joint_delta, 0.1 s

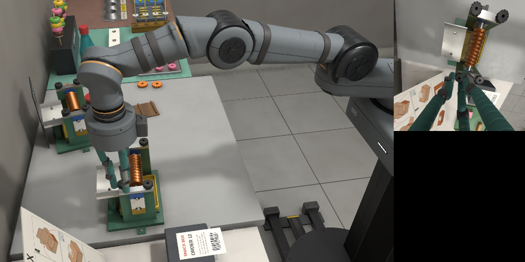R joints 15 -22 68 38 -26 89 -165, 720 21 153, 0 0 -100, -56 -83 0, 22. Torso joints 760. Base. Camera 650 662 821, -12 -76 -64, -99 16 0

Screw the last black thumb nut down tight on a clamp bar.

R504494501505504491505497 B500500500
